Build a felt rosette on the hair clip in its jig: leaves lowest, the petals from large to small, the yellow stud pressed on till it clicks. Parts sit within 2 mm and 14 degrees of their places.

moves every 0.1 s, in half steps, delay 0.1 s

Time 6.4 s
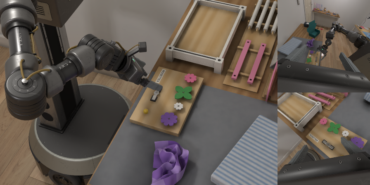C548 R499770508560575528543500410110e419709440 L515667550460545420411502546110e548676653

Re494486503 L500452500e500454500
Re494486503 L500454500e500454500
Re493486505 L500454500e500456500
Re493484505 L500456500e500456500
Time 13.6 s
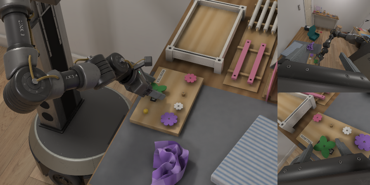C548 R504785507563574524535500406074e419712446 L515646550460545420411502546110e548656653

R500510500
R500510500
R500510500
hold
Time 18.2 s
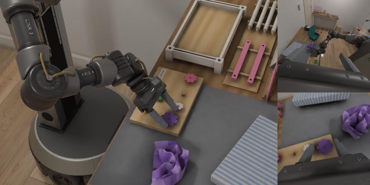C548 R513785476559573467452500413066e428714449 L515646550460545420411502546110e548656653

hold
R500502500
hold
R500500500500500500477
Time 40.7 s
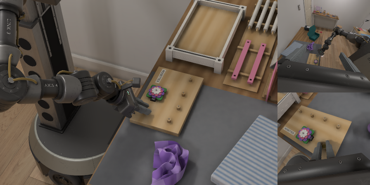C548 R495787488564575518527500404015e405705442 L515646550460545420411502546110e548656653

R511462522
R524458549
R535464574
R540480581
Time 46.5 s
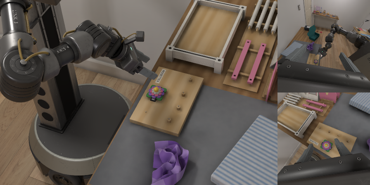C548 R499758506564575518527500404070e420694441 L515646550460545420411502546110e548656653

hold
hold
hold
hold
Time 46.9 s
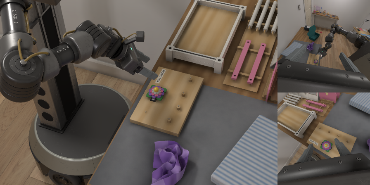C548 R500758506564575518527500404070e420694441 L515646550460545420411502546110e548656653

hold
hold
hold
hold
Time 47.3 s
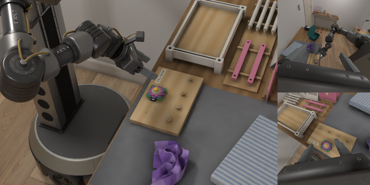C548 R500758506564575518527500404070e420694441 L515646550460545420411502546110e548656653

done
